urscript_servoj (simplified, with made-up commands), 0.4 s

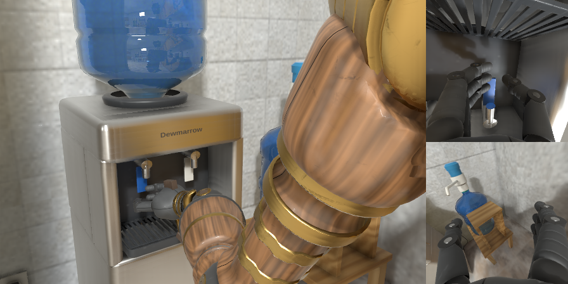R joints 23 -9 106 -7 -55 94, 746 -192 993, 96 0 -27, -3 -99 -12, 126, tips 0 -75 145, 23 74 147, 0 74 147, -23 74 147. L joints 18 17 69 -55 -42 -12, 697 554 764, 66 71 -24, -73 68 0, 18, tips 0 18 145, 23 -17 146, 0 -17 146, -23 -19 147. Torso joints 668. Camera -162 363 1160, 96 2 -27, 3 -100 0
right: servoj([0.3995, -0.1534, 1.8529, -0.1173, -0.9551, 1.6395])
right: rq_move(0)
right: set_thumb([0.000, -0.075, 0.145])
right: set_index([0.023, 0.074, 0.147])
right: set_middle([0.000, 0.074, 0.147])
right: set_ring([-0.023, 0.074, 0.147])
left: servoj([0.3150, 0.3004, 1.1973, -0.9655, -0.7311, -0.2135])
left: rq_move(219)
left: set_thumb([0.000, 0.018, 0.145])
left: set_index([0.023, -0.017, 0.146])
left: set_middle([0.000, -0.017, 0.146])
left: set_ring([-0.023, -0.019, 0.147])
set_torso([0.668])

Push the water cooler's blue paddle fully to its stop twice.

left: servoj([0.3977, 0.3200, 1.0694, -0.9857, -0.6775, -0.1777])
left: rq_move(218)
left: set_thumb([0.000, 0.019, 0.145])
left: set_index([0.023, -0.016, 0.146])
left: set_middle([0.000, -0.016, 0.146])
left: set_ring([-0.023, -0.017, 0.147])
